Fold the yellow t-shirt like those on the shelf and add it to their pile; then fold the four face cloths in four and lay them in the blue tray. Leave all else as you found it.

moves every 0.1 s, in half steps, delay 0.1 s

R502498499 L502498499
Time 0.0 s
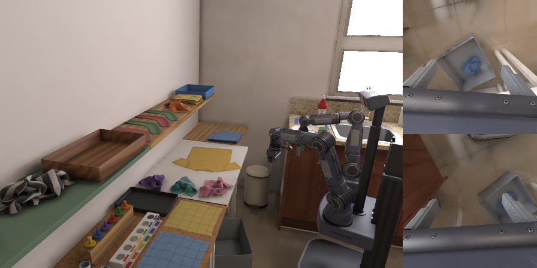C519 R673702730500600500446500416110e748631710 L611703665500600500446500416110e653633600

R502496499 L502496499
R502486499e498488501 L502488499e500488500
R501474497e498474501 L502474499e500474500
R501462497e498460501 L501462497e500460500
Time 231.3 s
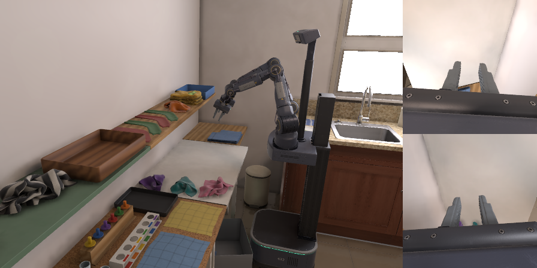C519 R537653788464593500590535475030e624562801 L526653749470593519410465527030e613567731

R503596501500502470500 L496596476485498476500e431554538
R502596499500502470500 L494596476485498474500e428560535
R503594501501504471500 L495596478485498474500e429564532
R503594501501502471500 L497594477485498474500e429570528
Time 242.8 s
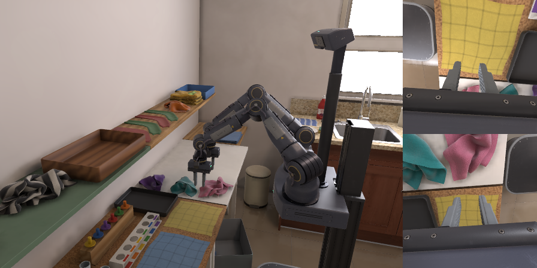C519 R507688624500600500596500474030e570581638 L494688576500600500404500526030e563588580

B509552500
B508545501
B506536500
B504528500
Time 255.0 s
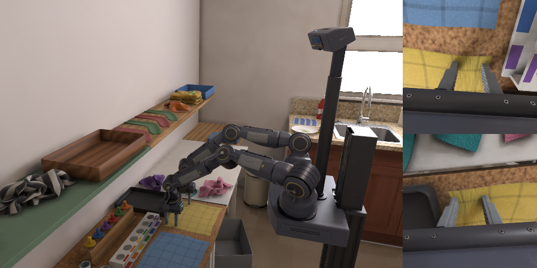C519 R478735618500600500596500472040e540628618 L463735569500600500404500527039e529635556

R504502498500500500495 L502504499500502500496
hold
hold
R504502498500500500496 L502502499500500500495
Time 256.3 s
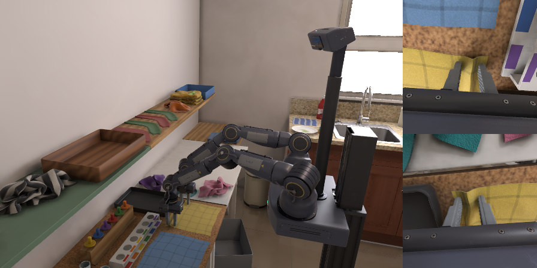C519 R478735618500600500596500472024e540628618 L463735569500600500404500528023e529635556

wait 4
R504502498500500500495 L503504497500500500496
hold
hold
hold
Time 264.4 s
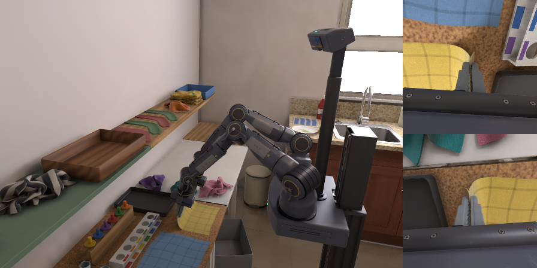C519 R490720614477597507593524473003e548598612 L475720565477597507407476527003e542605562

R549488483506500519500 L549490483506500519500
R549498483506500519500 L548500484506500519500
R546508485505500517500 L546512480505500517500
R546518485505500517500 L546518480503500516500e416482370
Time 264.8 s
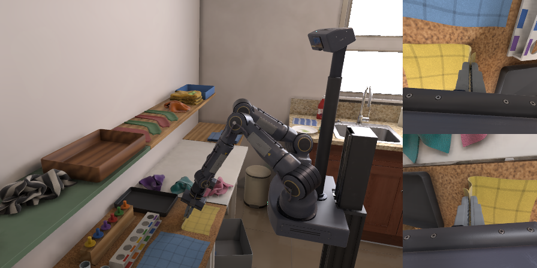C519 R500720610463592510589539474003e549592597 L486720561463592511411462526003e537594549

R548518484506500519500 L546516480504500520500e415506367
R550524485506500519500 L546520485505500522500e431532399
R545534487506500519500 L541530489507500521500e445554437
R539542490505500517500 L539542490505500517500
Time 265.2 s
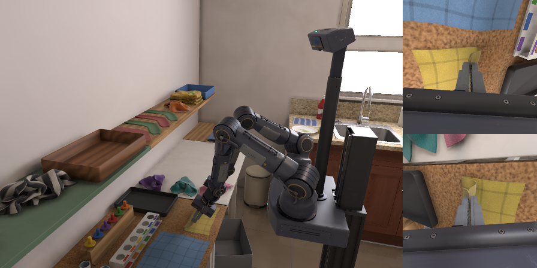C519 R510726607451586514583551476003e549601574 L494725558451586514418449525003e523599528

R537542491507500517500 L537544489505500517500
R530532494505500513500 L529534492505500513500
hold
R504502500
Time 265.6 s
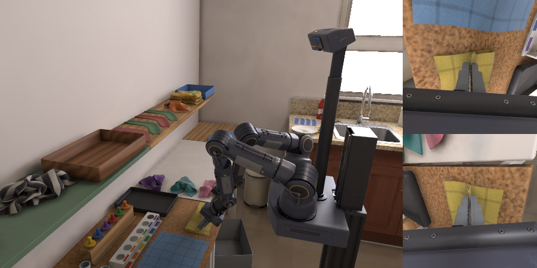C519 R514731606445582516579558478003e550613562 L499731557445582516421443523003e518609526

hold
hold
hold
R500500500495502487511 L499500498495500487511
R497502499490502472524 L497502499490500472524
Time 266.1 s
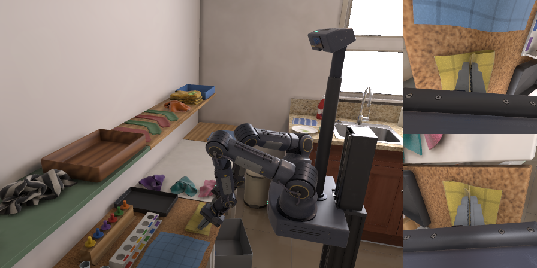C519 R514731606445582516579557478003e549611564 L499731557446582516421443523003e518608526

R493500503489500463500 L494500501489498463500
R495498504491498463537 L498500501489498463531
R495496504490500467500 L499500503490500465500
R494496502491500469500 L498498505493500468500
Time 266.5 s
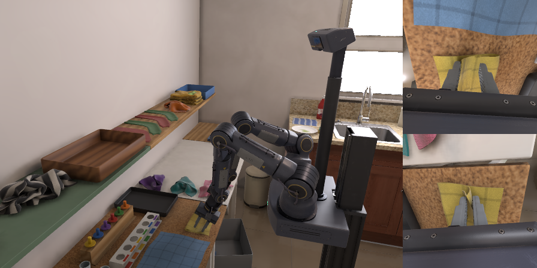C519 R513732606467594510590534474024e546600589 L498732556467594509410466526040e528600540

R498500501492500471500 L498496510495500472500
R504504500492500471500 L503500503493500473500
R509510496492500471500 L509506496490500472500
R509510496490500472500 L512512493492500471500
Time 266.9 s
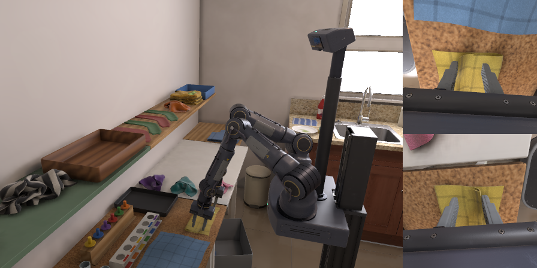C519 R513732607488599504595513472040e546601610 L497732558487599504405487528040e543606562

R518508492493500479500 L520510491492500477500
R533502490 L531504487
R544500486 L544500486
R547498487500500500500 L546498485e506484498
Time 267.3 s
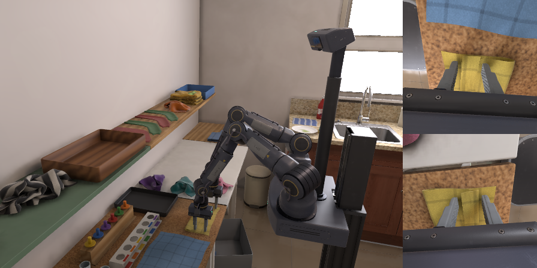C519 R518734605500600500596501472040e546602615 L503733556500600500404500528040e544608564

R545500487 L547500487e506486498
R545500487 L545500487e502484495
R545500487 L545500487e499484492
R544500486 L542498486e498484490
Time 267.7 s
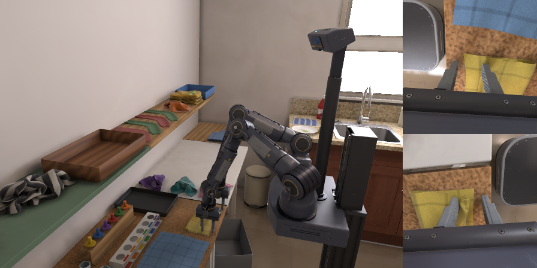C519 R527734602500600500596500472040e546599610 L512734553499600500404500528040e544604563

R525484492 L525482492e507480495
R497456499 L497456499e523474503
R475434507 L475436508e534468507
R469428509 L469430509e534472507
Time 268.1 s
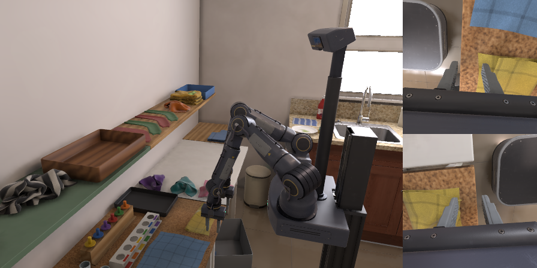C519 R529728602500600500596500472040e550593611 L513728553500600500404500528040e548598563

R467428510 L469430509e530470505
R469430509 L468428507e527472502
R476446506 L476446506
L488474503
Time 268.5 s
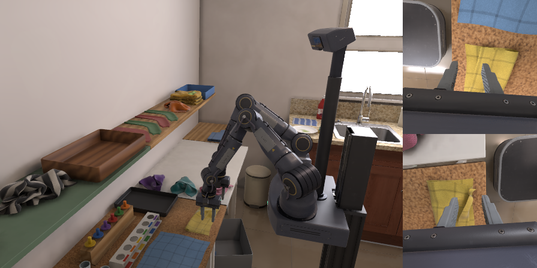C519 R522713604500600500596500472040e556585616 L506713555500600500404500528040e554592563

R500494500
hold
hold
hold
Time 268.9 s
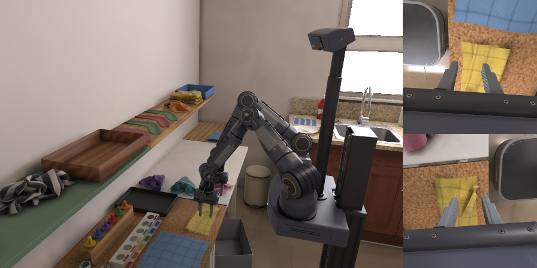C519 R521712604500600500596500472040e557585617 L506713555500600500404500528040e554592563

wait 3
R488512503490500502495 L502510530500486500490
R475524508479500507490 L499520559500472500480
R468530516473500507500 L497526580500466500500
R468528516473500507485 L497524580500466500470e527554543
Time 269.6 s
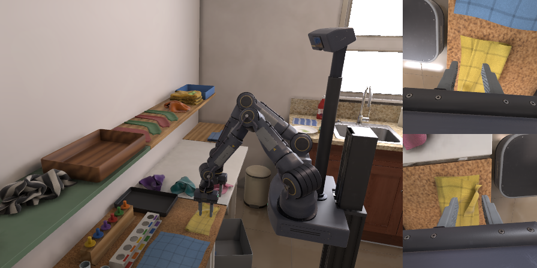C519 R517717606497599489596500472040e556591628 L506716565500600499401500513028e557598569

R469526513475500508500 L498524577502466499500e526558541
R468526512473500509493 L498524577503464501486
R468526512473500509500 L495524576501464502500
R471528513475500508500 L498526572500468500500
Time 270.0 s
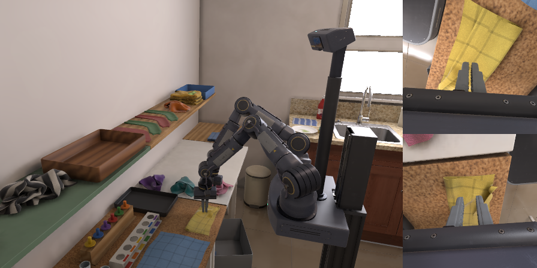C519 R510722609491595471596500472020e559604645 L505721581500600500401500488000e563609576

R482530508484500504500 L501532554500480500500
R494532501 L505538533
R500534496 L507540521
R501532497 L508540518
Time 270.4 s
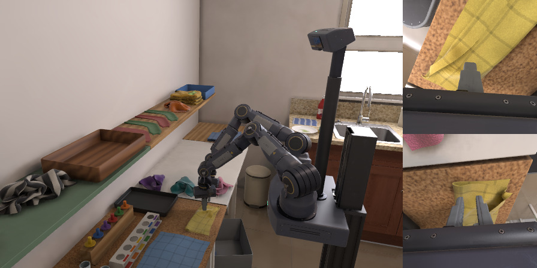C519 R508729610490593464596500472020e559613650 L505729590500600499402500480000e563618579

R502526499 L506528515e501530506
R502516499 L504518505e500522504
R501512497 L504510500
R501508497 L504510498
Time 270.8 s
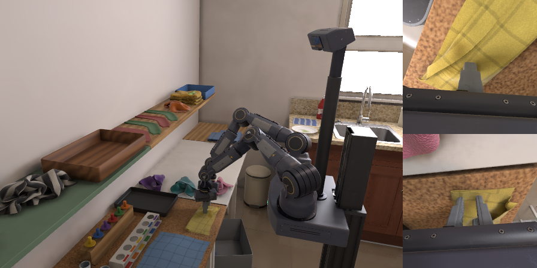C519 R508733610490593464596500472020e558617651 L506733592500600499402500480000e563622580

R501506497 L502506499
hold
hold
hold
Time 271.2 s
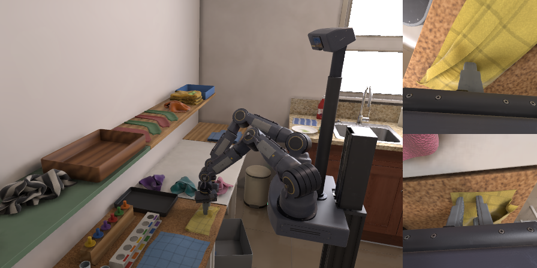C519 R508734610490593464596500472020e557617650 L506735592500600500402500480000e563623580

hold
hold
L501498497
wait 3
L507498486
L516498476
L522498469
L522498469
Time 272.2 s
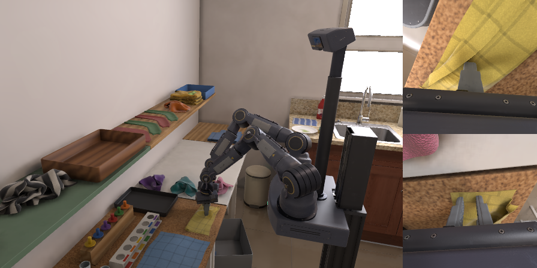C519 R508734610490593464596500472020e557617650 L509735587500600500402500480000e564620580

L521500467
L517500469
L508500464e497494497
L497498458496500502500e492500497
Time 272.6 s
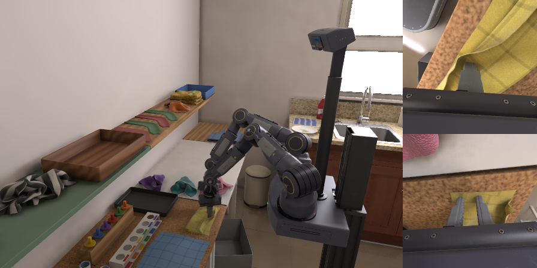C519 R508734610490593464596500472020e557617650 L512735581500600499402500480000e564617579

L490498452e489496494
L488498451494500502500
L488498451
L489498455496500500500
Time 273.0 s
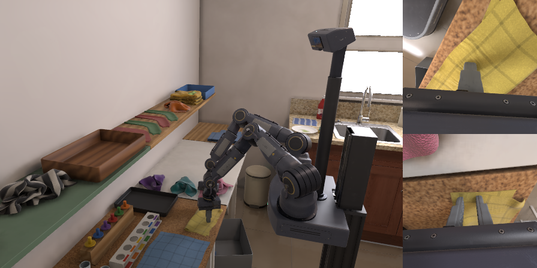C519 R508734610490593464596500472020e558617650 L509735572498600496402498480000e561616577

L490500452494498501500
L490500452494500502500
L490498452494500502500
L490498452e483502492
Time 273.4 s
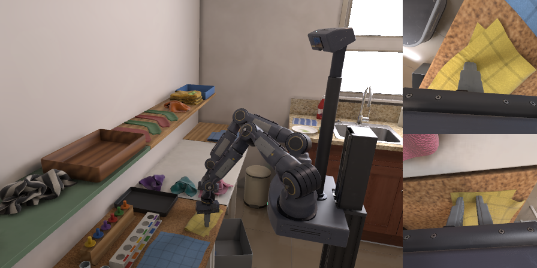C519 R508734610490593464596500472020e558617650 L507735562498600492402496480000e557615575

L489500453496500502500
L489500453494500502500
L489498453494500502500
L490498452494500501500
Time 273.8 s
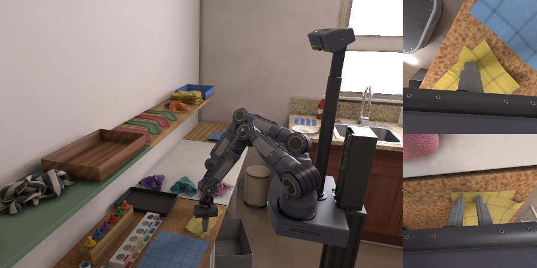C519 R508734610490593464596500472020e558617650 L504734553497599489402494480000e554615573

L490500452
L490496456496502502510
L491480473500512500500e488482488
L494460492506522498520e493464483
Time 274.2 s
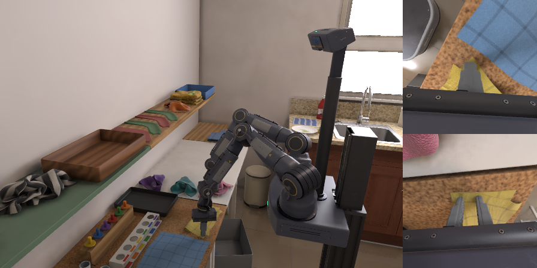C519 R508734610490593464596500472020e558617650 L503733546496599488402494483000e550613570

L496446506509526496500
L497446508509528496524
L496448506507528497500
L496446506509528496510
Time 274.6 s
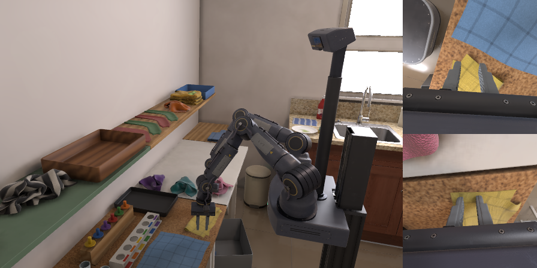C519 R508734610490593464596500472020e557617650 L501722547497600494400497502030e549602565

L498446505508528494500
L498450505508526494500
L499470503506516498500e503480488
L500488500502506499500e502498499
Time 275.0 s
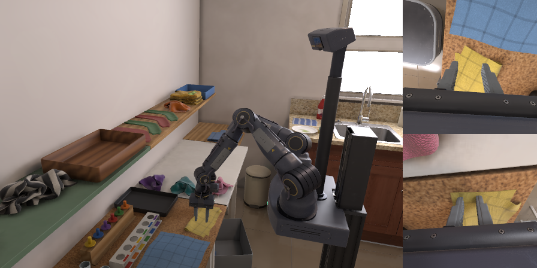C519 R508734610490593464596500472020e557617650 L501713549500600500402500519040e549593560

hold
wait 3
L502500499
hold
hold
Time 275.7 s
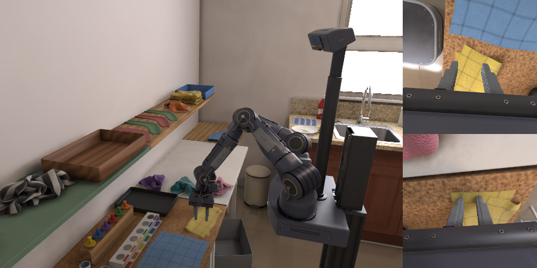C519 R508734610490593464596500472020e558617650 L501713549500600500402500519040e549594560

hold
R502486499
R502472499
R501462497
R503460497502500499509
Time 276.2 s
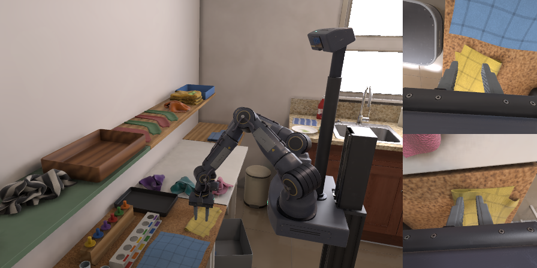C519 R508729610490593464596500472020e559614651 L501713549500600500402500519040e549594560

R510452493514500496500
R520444491525500493518
R523438488534500492500
R524438490535500490511
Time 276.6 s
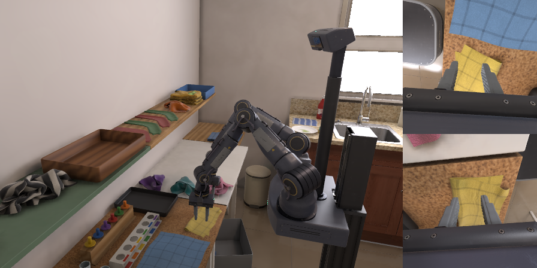C519 R511719609493597478596501472038e557598639 L501713549500600500402500519040e549594560

R524436490537500489500
R523440492535500490500
R515460494522500495500
hold
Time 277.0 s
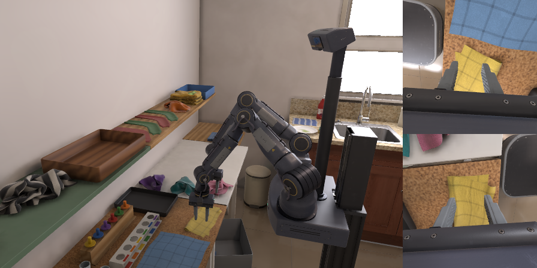C519 R515708607499600500596501472048e558585621 L501713548500600500402500519040e549594560

L501500502
hold
hold
R504498498
R507514491499496498491 L501510502500498500493
